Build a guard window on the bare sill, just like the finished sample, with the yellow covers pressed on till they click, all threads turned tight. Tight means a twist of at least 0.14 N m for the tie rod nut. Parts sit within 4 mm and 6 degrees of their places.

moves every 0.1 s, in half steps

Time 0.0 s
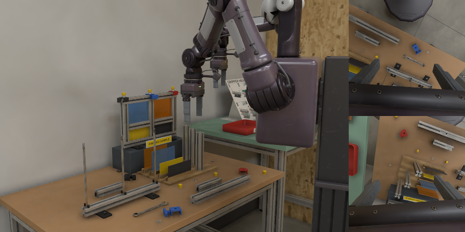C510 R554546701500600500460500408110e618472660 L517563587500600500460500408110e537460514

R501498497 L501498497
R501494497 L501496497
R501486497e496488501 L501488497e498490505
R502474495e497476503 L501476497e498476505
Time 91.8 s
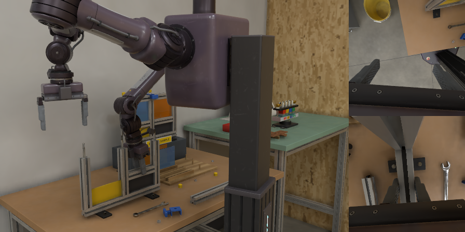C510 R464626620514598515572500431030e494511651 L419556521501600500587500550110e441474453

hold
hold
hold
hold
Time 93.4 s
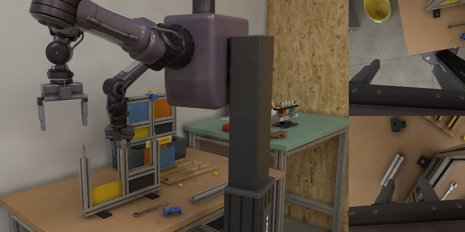C510 R444609627502598521600500495051e490497648 L419556521501600500587500550110e441474453

R470516511499418503500e510520511 Le497498503
R474524509498420501500e510522511 Le497498503
R477528506501420502500e513528512
R480530503501418502500e513522512
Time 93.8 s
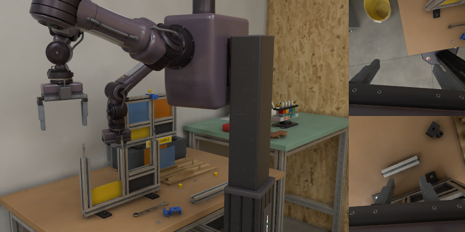C510 R437614628489598517584500554051e493502651 L419556522501600500587500550110e441474453

R484530501499418503500e515524514
R486532503499420503500e515528512
R484532503501420502500e513532508
R486532503500418500500e513532506
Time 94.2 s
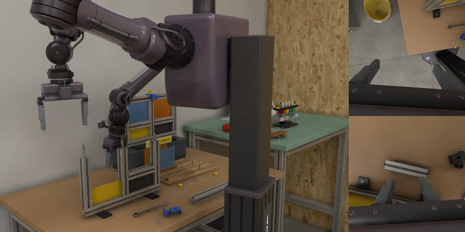C510 R433621629481598508537500593051e496507654 L419556522501600500587500550110e441474453

R488532502498418501500e510530503
R489532500499418503500e501526496
R491532499501418502500e496526489
R495532498501420502500e488524483
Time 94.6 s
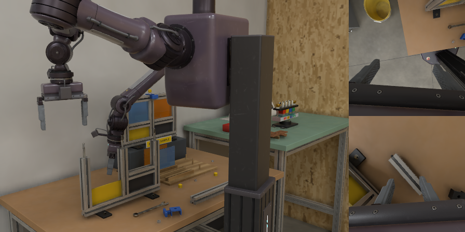C510 R430629629480598495475500597051e497513653 L419556522501600500587500550110e441474453

R497530499498426501500e486520479
R500526500498438501500e486524479
R502524499501454502500
R504526501501472502500
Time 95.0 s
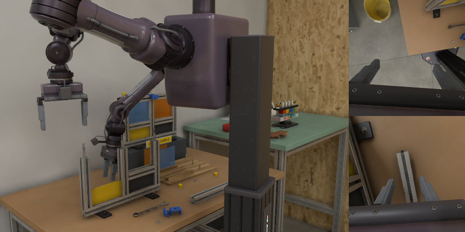C510 R429636629485598486433500574051e495517649 L419556522501600500587500550110e441475453

R504518499500486500500
R504508501e499516492
hold
hold
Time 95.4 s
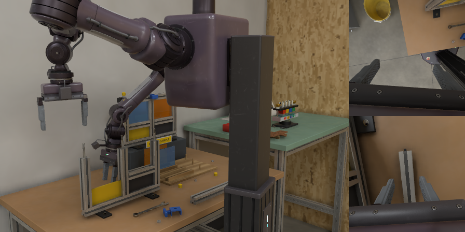C510 R429639628486598485429500570051e495519648 L419556521501600500587500550110e441475453

hold
R500522500
R500546500501498502500e496548470
R502550499e500552468
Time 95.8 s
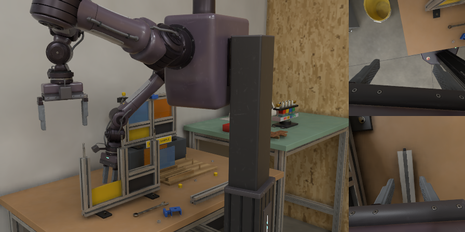C510 R429642628486598485428500570051e494524645 L419556522501600500587500550110e441474453

R503538501
R503520501
hold
R504498501
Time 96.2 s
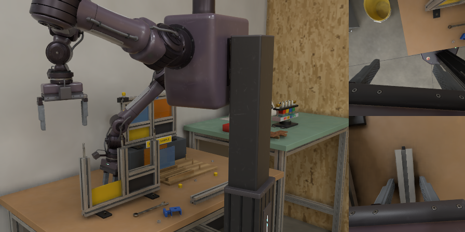C510 R428650628485598485428500569051e494529642 L419556522501600500587500550110e441474453

R504498501500500500460
R503498501500500500460
R503500501500500500460
R503500501500500500460
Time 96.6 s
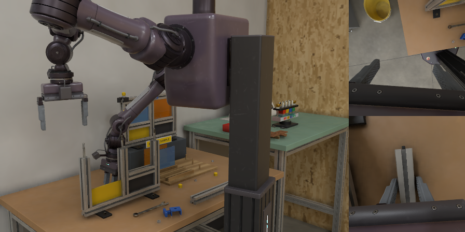C510 R429650629485598485428500569030e494529642 L419556522501600500587500550110e441474453

R502498499500500500470
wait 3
R504498501
hold
hold
R504476499
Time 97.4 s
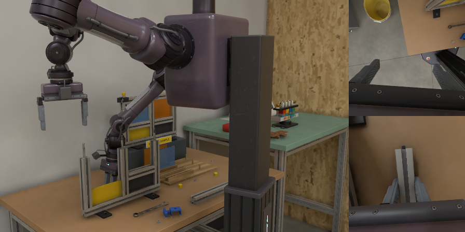C510 R429650628485598485428500569030e494529642 L419556521501600500587500550110e441474453

R503450497
R502418489
R506398475
R504386463
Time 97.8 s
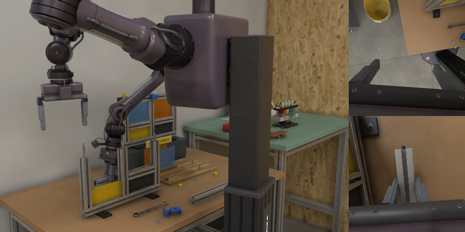C510 R429634626485598486428499569030e496517651 L419556522501600500587500550110e441474453

R505382454
R506382451497500499500
R506382451
R506384449
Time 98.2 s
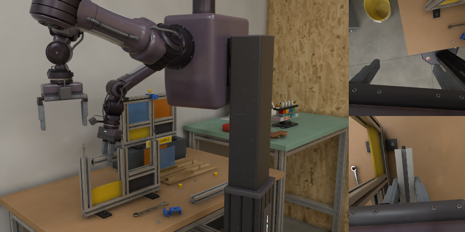C510 R430608615485598485428500570030e499503656 L419556521501600500587500550110e441474453

R506386445
R509388440
R509392433
R509396427
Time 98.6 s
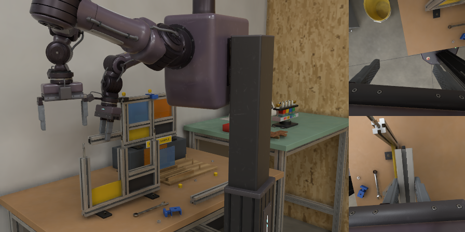C510 R431583602485598485428500570030e498492656 L419556522501600500587500550110e441474453

R508410425e477454470
R507470436
R506532451
R504564475500500500500
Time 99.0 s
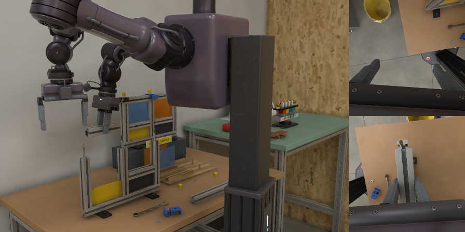C510 R432577588486598485428500569030e492488650 L419556521501600500587500550110e441474453

R502570495
R504558501
R505540502
R504518501
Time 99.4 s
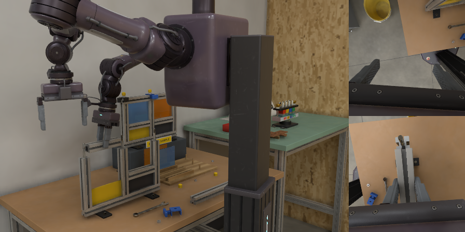C510 R432590587486598485428500569030e490495648 L419556522501600499587500550110e441474453

hold
hold
hold
R501498504503500497500
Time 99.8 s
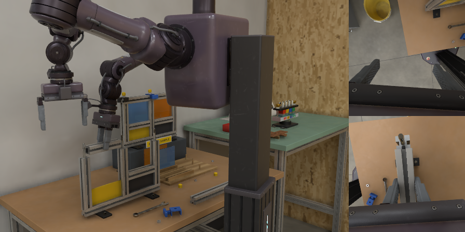C510 R432591587486598485428500569030e490496648 L419556521501600500587500550110e441474453

R501500504506500494500
R503504501
R503508501504500499500
R502506499
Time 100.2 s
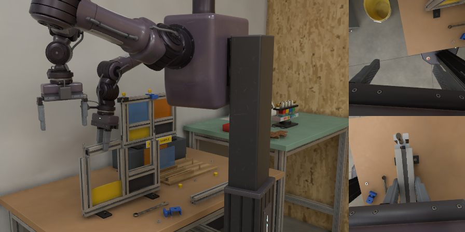C510 R432592588489599489428500569030e488496645 L419556521501600500587500550110e441474453

R501502497
R502502499497500503500
R503502501493500505500
R503502501493500505500
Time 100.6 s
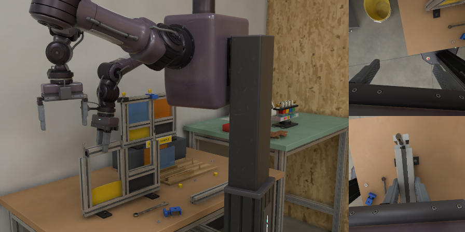C510 R432593587487598487428500569030e489497646 L419556521501600500587500550110e441474453

R503504501497500503500
R503502501499500503500
hold
hold
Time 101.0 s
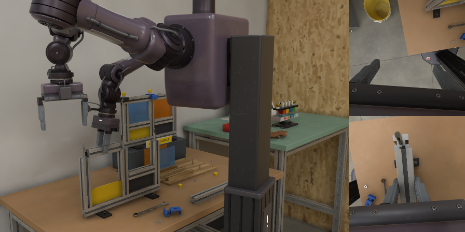C510 R432594587486598485428500569030e490498647 L419556521501600500587500550110e441474453

hold
R504522501
R504550501
R504580501
